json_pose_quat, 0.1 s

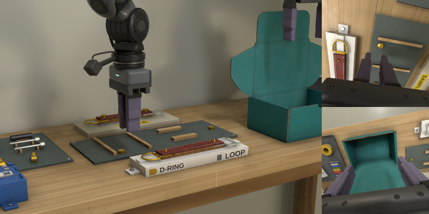R 253 20 237, 0 0 -100, 0 100 0, 94. L 321 452 66, 0 0 -100, 100 -1 0, 22. Base. Camera -568 899 358, 83 -49 -25, -51 -86 0
{"right": {"position": [0.253, 0.020, 0.237], "rotation": [0.001, 0.000, 1.000, 0.000], "gripper": 0.094}, "left": {"position": [0.321, 0.452, 0.066], "rotation": [0.000, 0.712, 0.702, -0.001], "gripper": 0.022}, "base": [0.000, 0.000, 0.000]}

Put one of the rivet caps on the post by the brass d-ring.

{"right": {"rotation": [0.000, 0.000, 1.000, 0.000]}, "left": {"position": [0.331, 0.462, 0.047], "rotation": [-0.001, 0.712, 0.702, 0.001]}}
